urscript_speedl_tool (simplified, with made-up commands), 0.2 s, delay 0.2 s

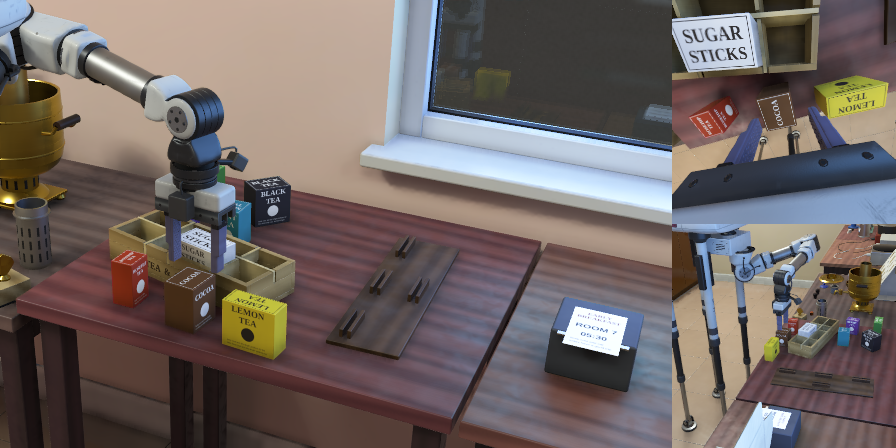R -177 637 1265, 0 100 -1, 89 -1 -46, 65. Base. Camera 750, 2 41 91, 100 -5 0

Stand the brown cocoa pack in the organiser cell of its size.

speedl(in_tool([0.000, 0.000, 0.000, 0.00, 0.00, 0.00]), a=5)
rq_move(103)
set_base([0.003, 0.001, 0.00])
